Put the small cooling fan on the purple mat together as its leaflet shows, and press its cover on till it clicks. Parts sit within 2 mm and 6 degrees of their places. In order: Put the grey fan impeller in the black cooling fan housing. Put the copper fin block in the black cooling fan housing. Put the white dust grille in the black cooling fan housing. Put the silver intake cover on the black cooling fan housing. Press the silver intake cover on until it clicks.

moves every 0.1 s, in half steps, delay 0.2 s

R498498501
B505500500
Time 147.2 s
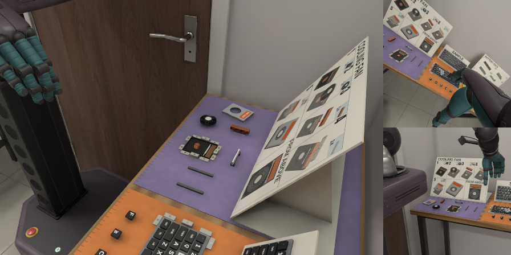C537 R436555353500600500587500451096t515488623i521606624m504606625r487607622l472604602e412428410

B517500500
B532500500
B542500500
R507504496 B545500500
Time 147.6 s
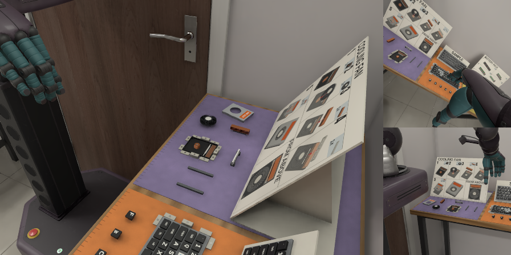C537 R441554350500600500587500451096t515488623i521606624m504606625r487607622l472604602e418428406

B539500500
B525500500
hold
hold
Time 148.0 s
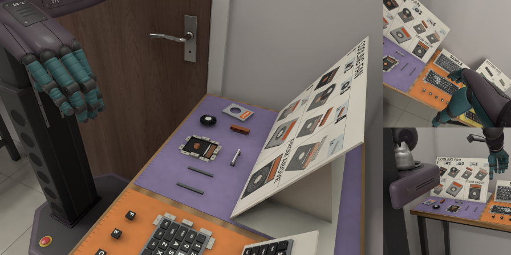C537 R457555341499600501587501451096t515488623i521606624m504606625r487607622l472604602e432428398

hold
hold
hold
hold
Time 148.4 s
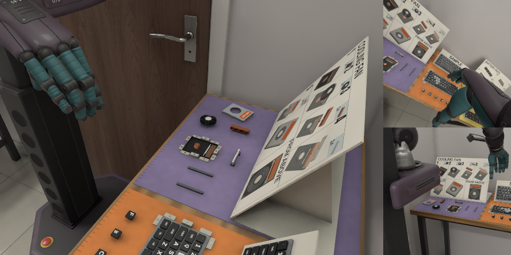C537 R455555342500600500587500451096t515488623i521606624m504606625r487607622l472604602e432428398

hold
hold
hold
Rm500497500
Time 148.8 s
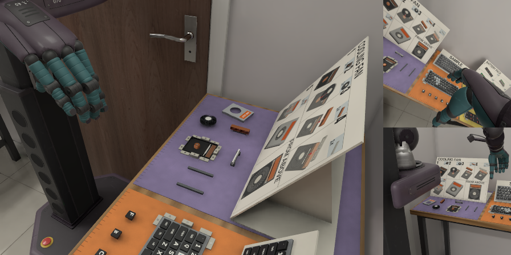C537 R456555342500600500587500451096t515488623i521606624m504606625r487607622l472604602e432428398

Ri498500500m500480498r500487501l500497502
Ri496500500m501453483r500460494l502476507
Ri495500500m502445459r502440468l506444494
Rm502463455r503451451l507440465
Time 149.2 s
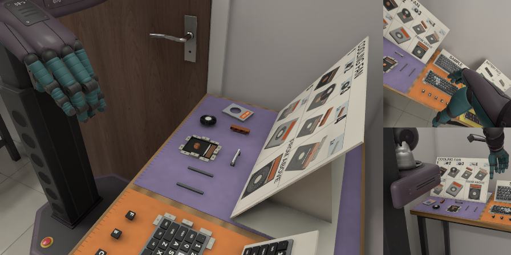C537 R456555342500600500587500451096t515488623i520606624m504591624r487597622l472602604e432428398

Ri498500500m501486469r503478455l504465454
Rl501493468
Rl500501487
Rt500502501i500498501r500500497l501501495
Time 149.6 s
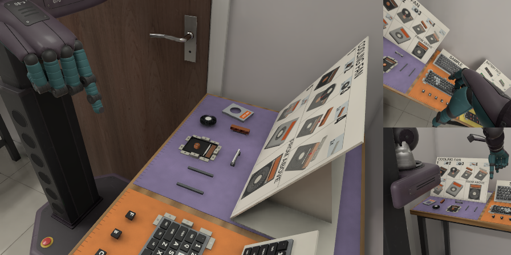C537 R456555342500600500587500451072t515488623i515605624m506543575r490540569l478538565e432428398

R507506512t500512501i500489501
R519516529i500488501
R538530554t500513501i500487500
R556544576500498500500i500490500
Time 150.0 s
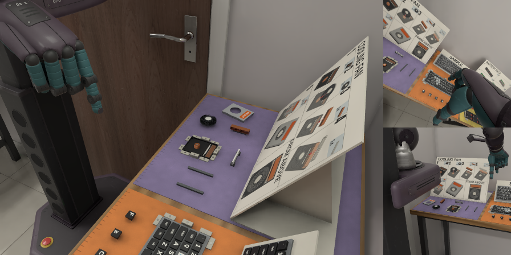C537 R457556343500600500587500451057t515497625i515595625m506543575r490540566l479539560e432428398

R570552593t500506499i500494500
R574558600t500498499
R575560604500498500500t500504500i500493500m501500498r500500499l500500498
R573560606i500499500m500500499r499500500l500500499
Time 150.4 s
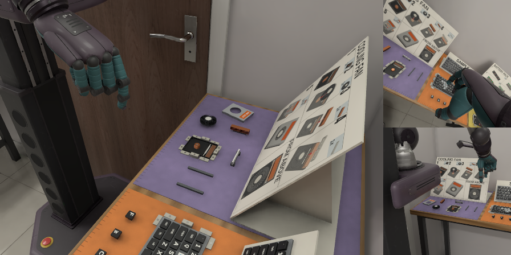C537 R468564357500600500588500452045t515505625i515586625m506543575r490540566l479539560e438430399

R575560604499498498500
R573560603499498498500t500501500i500499500r500500501l500500501
R575560602t500499500i500501500e613554554
R573560603500496500500t500501500i500498500e611556566
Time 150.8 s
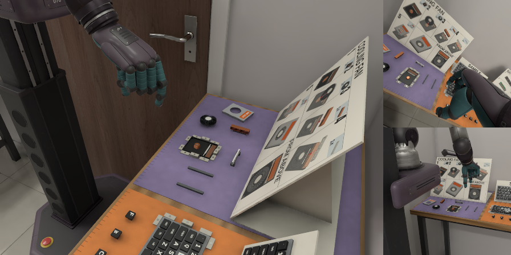C537 R481574375500600500588500453040t515508625i515584625m506543574r490540566l479539559e455437402

R573560603i500502500e604558577
R573560603e592560582
R576560603499498498500
R576560603
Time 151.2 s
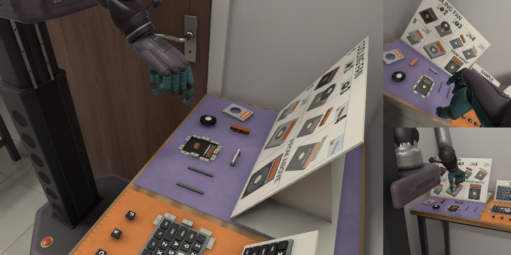C537 R494585392500600500589500455040t515509625i515584625m506543574r490540566l479539560e472446414

R575562602500498500500
R572566599500498500500
R565578589500498500500
R553592576
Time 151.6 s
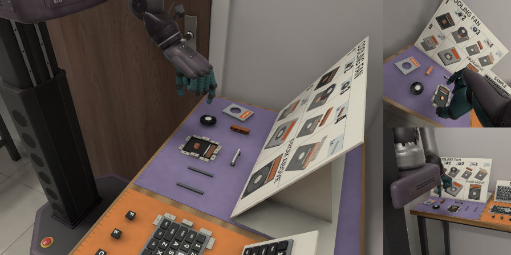C537 R507595409500600500590500456040t515509625i515585625m506543574r490540566l479539560e484457429

R534590550
R518578527
R505550509
R498526501
